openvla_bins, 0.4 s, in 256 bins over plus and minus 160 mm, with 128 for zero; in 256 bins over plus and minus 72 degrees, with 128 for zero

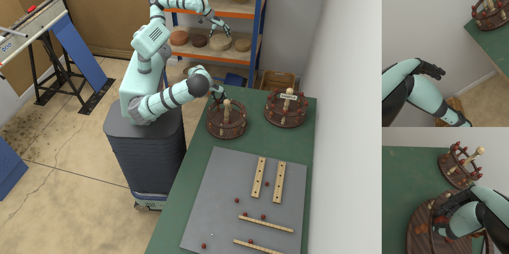R 143 -144 1483, 8 65 75, 99 2 -13, 12, tips 13 26 105, 20 50 105, 5 53 105. L 160 -515 1594, 8 66 75, -99 -3 13, 81, tips 13 10 103, 18 -89 104, 3 -90 105. Base. Camera 2014, -8 -66 -75

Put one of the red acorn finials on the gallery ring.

124 121 120 128 128 128 79 128 123 128 128 134 128 128 133 128 128 128 128 128 128 128 255 128 128 128 128 128 128 128 128 128 128 128 128
